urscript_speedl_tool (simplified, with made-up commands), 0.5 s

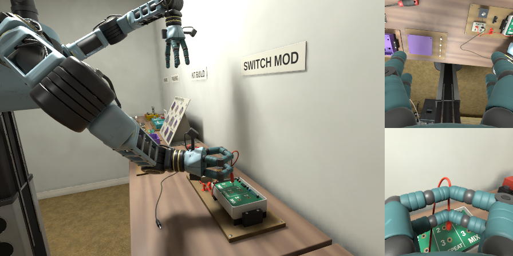R 98 215 545, 99 5 -14, -14 0 -99, 0, tips 19 -4 109, 19 6 111, -19 5 110, -19 -5 111. L -54 -76 891, 0 100 0, 38 0 -93, 112, tips 19 66 131, 19 -66 131, -19 -66 131, -19 66 131. Base. Camera 361, -2 21 98, 100 7 0

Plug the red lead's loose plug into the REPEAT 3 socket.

right: speedl(in_tool([-0.017, 0.002, -0.003, 0.00, 0.00, 0.00]), a=5)
right: rq_move(255)
right: set_thumb([0.000, 0.000, 0.000])
right: set_index([0.000, 0.000, 0.000])
right: set_middle([0.000, 0.000, 0.000])
right: set_ring([0.000, 0.000, 0.000])
left: speedl(in_tool([0.000, 0.000, 0.000, 0.00, 0.00, 0.00]), a=5)
left: rq_move(0)
left: set_thumb([0.000, 0.000, 0.000])
left: set_index([0.000, 0.000, 0.000])
left: set_middle([0.000, 0.000, 0.000])
left: set_ring([0.000, 0.000, 0.000])
set_base([0.000, 0.000, 0.000])
